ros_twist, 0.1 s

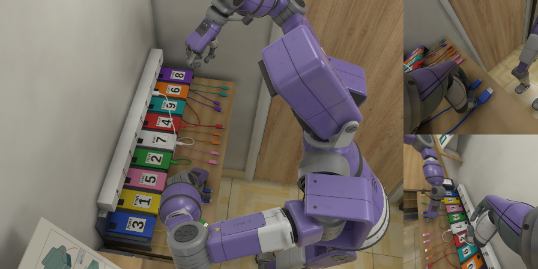R 398 -225 1264, -1 0 -100, 70 71 -1, 4, tips 18 33 107, 18 61 108, 6 44 74, -10 40 66. L 364 -16 857, -5 6 -100, 19 98 5, 5, tips 17 -33 106, 18 -61 108, 7 -44 74, -10 -40 66. Base. Camera 256 595 2078, 10 -57 -82, -98 -17 0

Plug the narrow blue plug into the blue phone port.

right_twist: {linear: {x: 0.000, y: 0.000, z: 0.000}, angular: {x: 0.00, y: 0.00, z: 0.00}}
right_gripper: {position: 0.004}
right_thumb: {thumb_x: 0.000, thumb_y: 0.000, thumb_z: 0.000}
right_index: {index_x: 0.000, index_y: 0.000, index_z: 0.000}
right_middle: {middle_x: 0.000, middle_y: 0.000, middle_z: 0.000}
right_ring: {ring_x: 0.000, ring_y: 0.000, ring_z: 0.000}
left_twist: {linear: {x: 0.000, y: 0.000, z: 0.000}, angular: {x: 0.00, y: 0.00, z: 0.00}}
left_gripper: {position: 0.004}
left_thumb: {thumb_x: -0.001, thumb_y: -0.028, thumb_z: -0.001}
left_index: {index_x: 0.000, index_y: 0.024, index_z: 0.000}
left_middle: {middle_x: 0.000, middle_y: 0.000, middle_z: 0.000}
left_ring: {ring_x: 0.000, ring_y: 0.000, ring_z: 0.000}
cmd_vel: {linear: {x: 0.000, y: 0.000}, angular: {z: 0.00}}
